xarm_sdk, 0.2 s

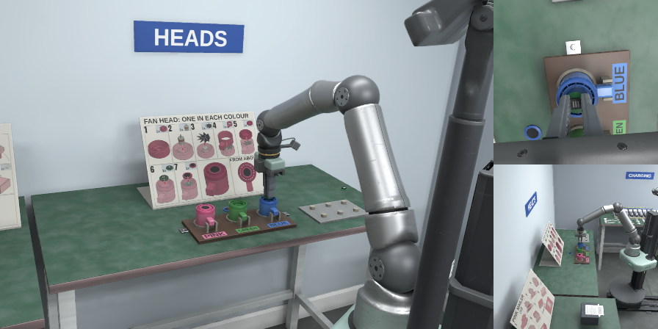R 530 -230 86, -4 -7 -100, -90 43 0, 13. Base. Camera -229 933 644, 56 -76 -32, -79 -61 6
arm.set_servo_cartesian([529.9, -230.3, 86.3, 179.8, -4.5, -115.8])
arm.set_gripper_position(99)
base.move(0.0, 0.0, 0.0)

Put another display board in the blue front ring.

arm.set_servo_cartesian([528.3, -231.5, 81.3, 179.8, -4.6, -115.7])
arm.set_gripper_position(68)
base.move(-0.1, 0.0, 0.0)
